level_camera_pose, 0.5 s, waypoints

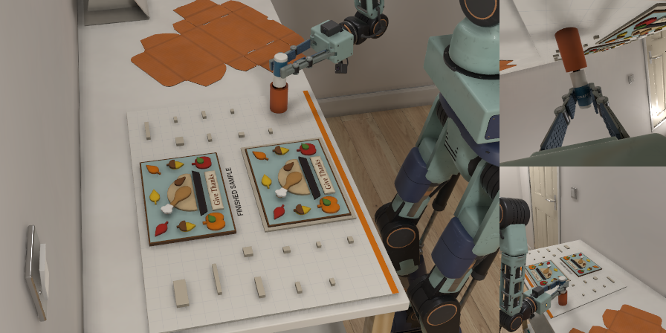R 73 893 1373, -81 9 -58, 58 0 -81, 30. Base. Camera 1018, 0 66 75, 100 1 0
R518723593419509442558500419030 B500500500

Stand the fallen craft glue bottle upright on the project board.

R518724593419508442558500419024
